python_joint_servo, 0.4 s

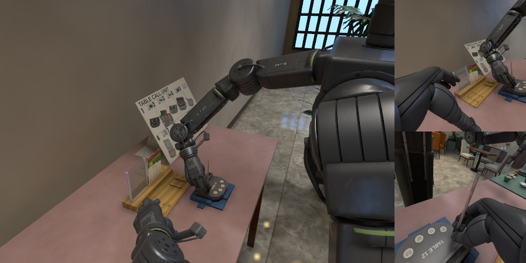R joints 78 14 -128 61 -33 69 90, 411 -80 65, -38 -22 -90, -50 87 0, 6, tips 12 31 104, 20 49 105, 5 50 105, -8 34 53, -18 33 48. L joints -21 25 15 124 79 -61 -20, 379 197 181, 9 -61 -78, -87 34 -36, 81, tips 13 10 103, 18 -89 104, 3 -89 105, -11 -90 102, -24 -88 86. Torso joints 831. Base. Camera 121 520 630, 43 -77 -47, -88 -48 0
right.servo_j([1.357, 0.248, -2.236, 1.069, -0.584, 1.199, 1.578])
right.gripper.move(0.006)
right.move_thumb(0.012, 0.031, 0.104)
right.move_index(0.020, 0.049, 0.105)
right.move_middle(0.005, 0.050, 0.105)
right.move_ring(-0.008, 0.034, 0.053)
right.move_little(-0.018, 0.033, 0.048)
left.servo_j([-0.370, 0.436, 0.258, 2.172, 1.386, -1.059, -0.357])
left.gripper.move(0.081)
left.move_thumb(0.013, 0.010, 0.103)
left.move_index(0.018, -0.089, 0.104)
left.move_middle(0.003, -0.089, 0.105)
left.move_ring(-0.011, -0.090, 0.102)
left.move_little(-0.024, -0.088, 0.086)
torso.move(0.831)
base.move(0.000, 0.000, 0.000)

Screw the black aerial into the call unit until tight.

right.gripper.move(0.000)
right.move_thumb(0.014, 0.046, 0.099)
right.move_index(0.018, 0.041, 0.103)
right.move_middle(0.005, 0.042, 0.101)
right.move_ring(-0.008, 0.034, 0.051)
right.move_little(-0.017, 0.033, 0.046)
